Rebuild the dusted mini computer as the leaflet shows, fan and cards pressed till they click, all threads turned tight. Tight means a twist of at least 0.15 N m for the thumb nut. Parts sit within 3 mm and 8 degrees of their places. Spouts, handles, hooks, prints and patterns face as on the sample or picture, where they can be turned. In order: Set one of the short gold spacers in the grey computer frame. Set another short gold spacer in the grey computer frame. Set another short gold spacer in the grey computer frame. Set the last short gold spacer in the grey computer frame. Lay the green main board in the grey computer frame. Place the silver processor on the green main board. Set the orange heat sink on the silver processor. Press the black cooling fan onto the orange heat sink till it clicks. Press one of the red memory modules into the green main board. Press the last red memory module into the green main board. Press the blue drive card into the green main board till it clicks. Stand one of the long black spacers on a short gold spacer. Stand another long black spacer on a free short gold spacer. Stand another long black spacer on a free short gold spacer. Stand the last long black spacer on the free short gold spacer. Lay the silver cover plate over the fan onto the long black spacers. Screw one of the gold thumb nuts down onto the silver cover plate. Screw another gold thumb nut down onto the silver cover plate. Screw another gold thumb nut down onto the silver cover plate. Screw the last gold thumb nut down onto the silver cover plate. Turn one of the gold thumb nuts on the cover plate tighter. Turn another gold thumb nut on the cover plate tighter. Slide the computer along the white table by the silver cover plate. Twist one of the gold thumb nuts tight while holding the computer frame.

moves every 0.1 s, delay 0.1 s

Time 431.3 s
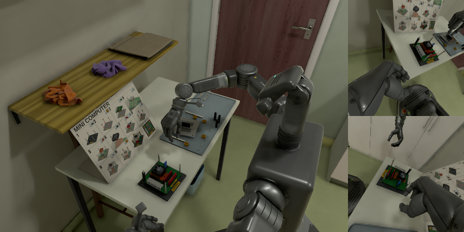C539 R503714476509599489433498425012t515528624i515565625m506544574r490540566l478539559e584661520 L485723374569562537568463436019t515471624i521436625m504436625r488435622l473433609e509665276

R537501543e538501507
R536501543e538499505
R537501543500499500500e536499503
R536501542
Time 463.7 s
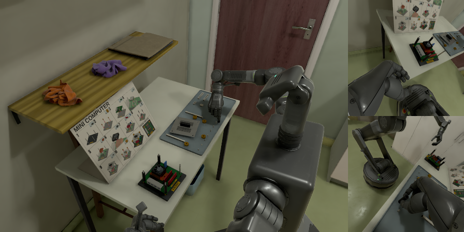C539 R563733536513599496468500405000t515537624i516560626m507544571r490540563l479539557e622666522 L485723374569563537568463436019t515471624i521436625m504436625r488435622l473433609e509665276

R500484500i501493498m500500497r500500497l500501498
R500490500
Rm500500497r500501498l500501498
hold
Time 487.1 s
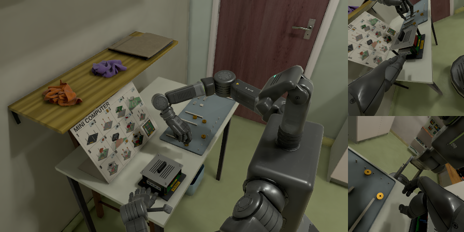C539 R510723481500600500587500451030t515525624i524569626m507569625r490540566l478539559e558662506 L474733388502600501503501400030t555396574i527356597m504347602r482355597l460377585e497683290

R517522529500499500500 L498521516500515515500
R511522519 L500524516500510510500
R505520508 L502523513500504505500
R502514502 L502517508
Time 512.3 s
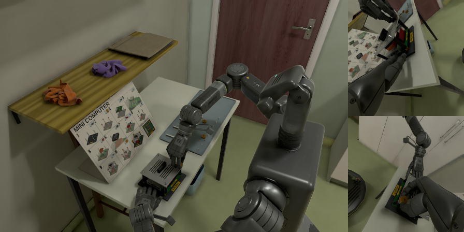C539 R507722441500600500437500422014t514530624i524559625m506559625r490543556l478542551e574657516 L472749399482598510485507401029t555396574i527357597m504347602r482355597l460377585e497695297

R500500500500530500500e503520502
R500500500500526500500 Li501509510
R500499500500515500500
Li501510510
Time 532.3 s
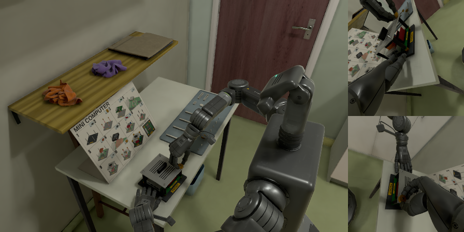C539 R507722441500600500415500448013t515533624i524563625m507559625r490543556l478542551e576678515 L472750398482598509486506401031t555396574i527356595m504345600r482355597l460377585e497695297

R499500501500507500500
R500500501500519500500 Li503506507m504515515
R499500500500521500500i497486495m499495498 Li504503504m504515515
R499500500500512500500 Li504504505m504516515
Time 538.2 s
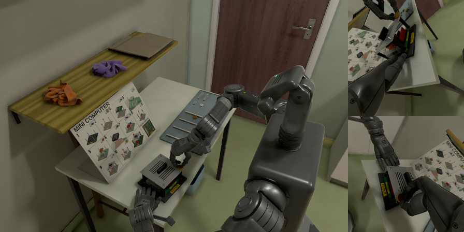C539 R507722441500600500400500490007t517534623i522562625m505551620r490543556l478542551e572682511 L472749398482598509486507401030t555396574i527355596m504346601r482355597l460377585e497695297

Lm507521518
hold
Li502503503
Rt505522492 Lm508521518
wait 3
Li501502503m508520518
R499500500500502500500t506525489i498484494m500498500
R499500500500513500500t507527487i498482493m500497499
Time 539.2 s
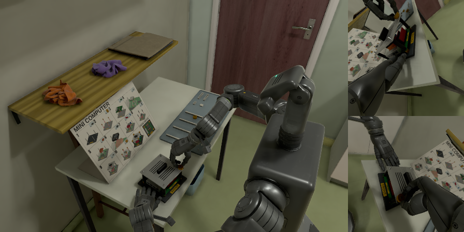C539 R507722441499600500400500492006t515535623i522562625m505550620r490543556l478542551e572682511 L472749398482598510486507401030t555396574i527356596m504347602r482355597l460377585e497695297

R499500500500522500500t507530486i498479492m500494498e483504489 Li501505505m508519517
R498499500500517500500 Li501506506
R498500500500507500500i497479492 Li501505504
Rt511528487i496479491m499495498 Li501502501
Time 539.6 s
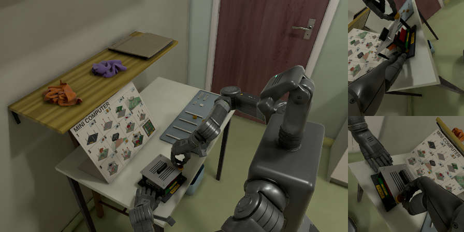C539 R506721441499600500401499513000t514544621i522555623m506550621r490543556l478542551e567683508 L472749398482598510486507401029t555396574i527357597m504347603r482355597l460377585e497695297

Rt504522489i499489496m499493497 Li501502501m508517515
R501502498t502516492i500494498m500494497 Li501501502
R501497499500500499500t502508496i501497499m501499499r499499502l500499501 Li501501502
R501492499t500491502i501508501m501510502r499499504l500499503 Li501502503m508519516
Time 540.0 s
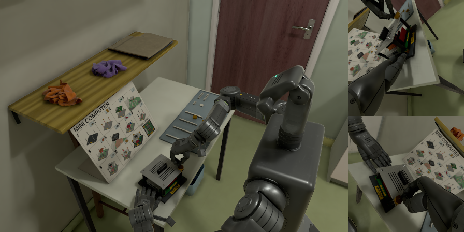C539 R506721441499600500401499514000t516548620i522553623m506550621r490543556l478542551e567683508 L472749398482598510486507401030t555396574i527356596m504346602r482355597l460377585e497695297

R501489499t500479504i502514502m500517503r500497507l501497506
R500490501t499478505i502514502m500517504r500498507l501499505
R500494502 Li500503503
Rr500500502l500500502 Lm507520516
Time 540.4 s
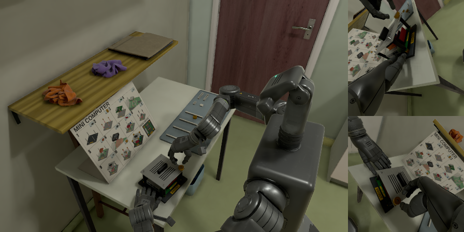C539 R507717441500600500401500513024t515528624i524567625m506567625r490540563l479539557e566681508 L472749398482598510486507401030t555396574i527356596m505346602r482355597l460377585e497695297

Ri500501500r500500502l500500502
hold
Li500503504
Rl501500501 Lm507520517
Lm507521517
hold
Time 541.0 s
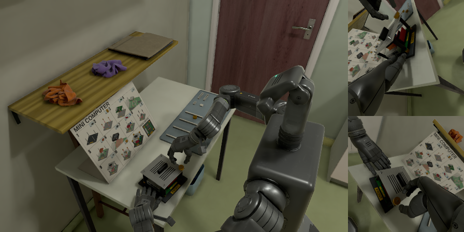C539 R507717441500600500401500513030t515524625i524569625m506569626r490540566l479539559e566681508 L472749398482598510485507401030t555396574i527356596m505347602r482355597l460377585e497695297

Li500503503
Lm507520517
Li499503503
Li499504504
Lm506521518
hold
hold
Lm506520517
Li499504505
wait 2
Li498504505m506519517
hold
Li498504504
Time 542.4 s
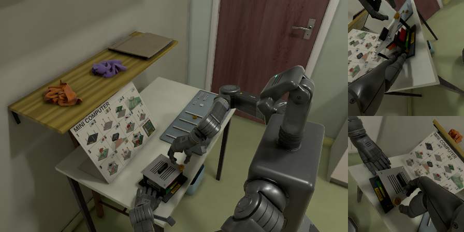C539 R507717441500600500401500513030t515524625i524569625m506569626r490540566l479539559e566681508 L472749398482598510485507401030t555396574i527356596m505347602r482355597l460377585e497695297

Li498505505
R501495505500499500500
R502489509500498500500
R506488520500495500500 Li499505505
R512491532500492500500 Lm505519517
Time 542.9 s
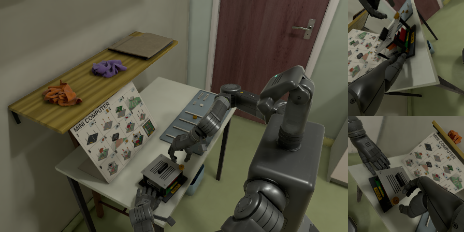C539 R507715442500600500401500512030t515524625i524569625m506569626r490540566l479539559e567680510 L472749398482598510485507401030t555396574i527356596m505347602r482355597l460377585e497695297

R516497543499490500500
R518501550499488500500
R519505552500487500500e568487519 Li499505506m505518516
R519507551500486500500e565485512
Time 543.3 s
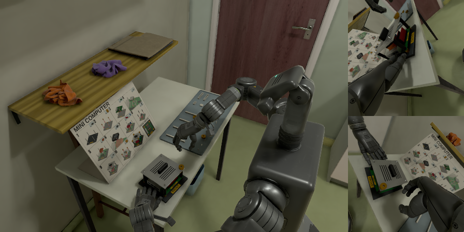C539 R515713462500600500400500495030t515524625i524569625m506569626r490540566l479539559e596675521 L472749399482598510485507401030t555396574i526357596m505347602r482355597l460377585e497695297

R519508552500486499500
R518508552500487500500 Lm506518515
R518509552500487500500
R518509551500487500500 Li500505505
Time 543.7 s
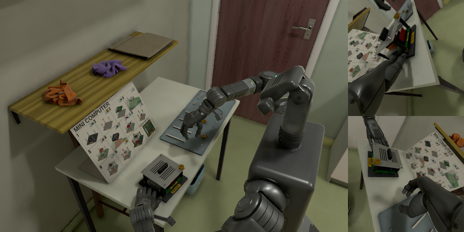C539 R522716481500600500402500478030t515524625i524569625m506569626r490540566l479539559e615671523 L472749399482598510485507401030t555396574i526356597m504347602r482355597l460377585e497695297

R518509550500486500500
R518509550501486500500
R517510550501486500500
R517511549500487499500
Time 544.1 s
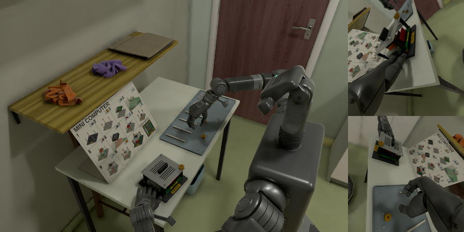C539 R530720503499600500409499459030t515524625i524569625m506569626r490540566l479539559e628668521 L472749399482598510485507401029t555396574i526357597m504347602r482355597l460377585e497695297

R517512548500487499500 Lm505517515
R516512546501487500500
R515516543501488500500 Li500505505
R513518538500490500500e490504502 Lm505516515
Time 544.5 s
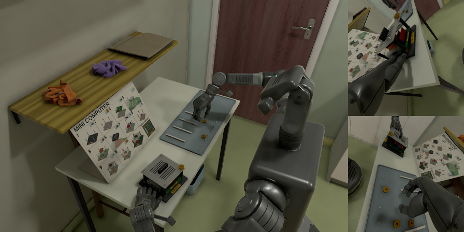C539 R539726526499600500419499441030t515524625i524569625m506569626r490540566l479539559e629669521 L472749399482598510485507401029t555396574i526357597m504347602r482355597l460377585e497695297

R509520526500493499500 Li501505505
R504520515501496499500 Li501505506
R501517505
R499511501501499500500 Lm505516515
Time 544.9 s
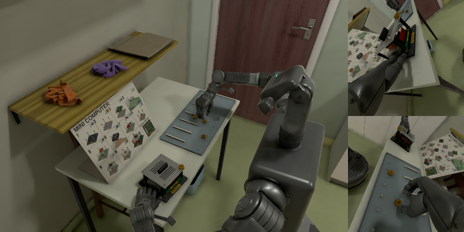C539 R543733536500600499424499434030t515524625i524569625m506569626r490540566l479539559e626671521 L472749399482598510485507401030t555396574i527356596m504347602r482355597l460377585e497695297

R499505500 Lm505516514
R499502500
hold
hold
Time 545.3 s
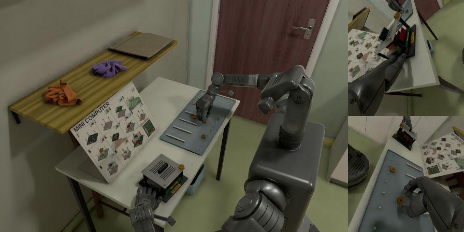C539 R543736536500600500425500434030t515524625i524569625m506569626r490540566l479539559e625672521 L472749399482598510485507401030t555396574i527356597m504347602r482355597l460377585e497695297

hold
hold
R498499499
R497499498
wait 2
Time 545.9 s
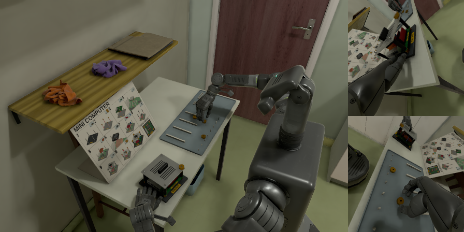C539 R543736536500600500425500434030t515524625i524569625m506569626r490540566l479539559e625672521 L472749399482598510485507401030t555396574i527356596m505347602r482355597l460377585e497695297

hold
R499505500 Li501506506
R500511501500501499500
R500513501
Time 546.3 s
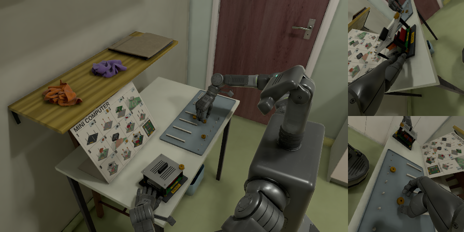C539 R543738536500600500425500434030t515524625i524569625m506569626r490540566l479539559e625672521 L472749399482598510485507401030t555396574i527356596m504347602r482355597l460377585e497695297

R499510500
R498506500 Li500506506
hold
hold
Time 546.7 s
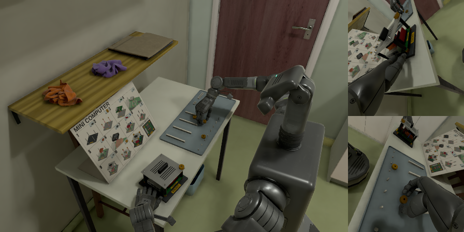C539 R543742536500600500424500434030t515524625i524569625m506569626r490540566l479539559e624674521 L472749399482598510485507401030t555396574i527357596m505347602r482355597l460377585e497695297

Rt500504500i500498500m500497500 Li500507507
Rt500507500i500495500m500494500
Lm505515514
Rt500506499i500495500m500494499 Li500507508
Rt500506499i500495500m500494499
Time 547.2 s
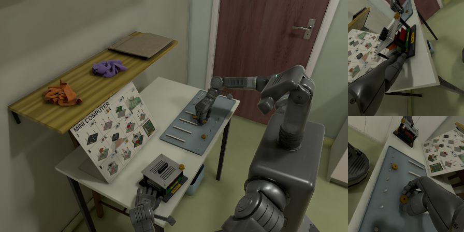C539 R543742536500600500424500434020t515530625i524565625m506565626r490540566l479539559e624674521 L472749399482598510485507401029t555396574i527357597m505347602r482355597l460377585e497695297

Rt500501500i500497500m500499500
Rt501506498i499498499m500498499 Li500507507m504515514
Rt501511497i499497499m500497498r500500497l500500498
R499499499t502515495i499495498m500494497
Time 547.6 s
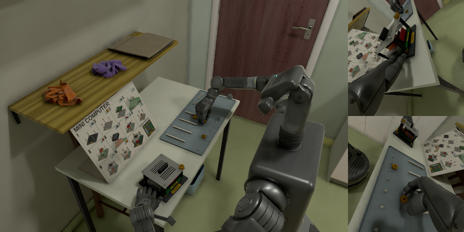C539 R543742536500600500424500434017t515531625i524564626m506563626r490540566l479539559e624674521 L472749399482598510485507401030t555396574i527356597m505347602r482355597l460377585e497695297

R499492499t501513496i499494498r500500497l501500497
R499485500i499493498m500493498r500500497
R499483500l501501498
R498485499r500500497l500500498
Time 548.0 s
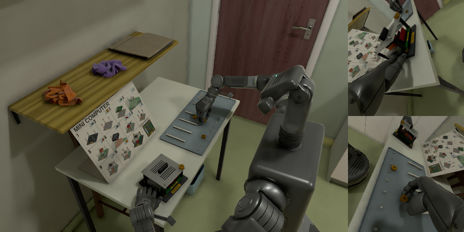C539 R543738536500600500424500435015t515533624i524564625m506562625r490540562l479540556e625672521 L472749399482598509485507401030t555396574i527356596m505347602r482355597l460377585e497695297

R498490499 Li501507508
Rr500501497l500500498
hold
Rr500501497l500501498 Li501507507
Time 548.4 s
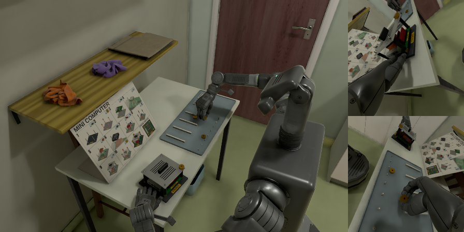C539 R543735536500600500424500434015t515533624i524564625m506562626r490540559l479540554e626672521 L472749399482598509485507401030t555396574i527356597m505347602r482355597l460377585e497695297

R498499500 Li501508508
R497493496500498500500
R495487490500496500500r500501499l500501499
R490483480500492500500 Li501507507
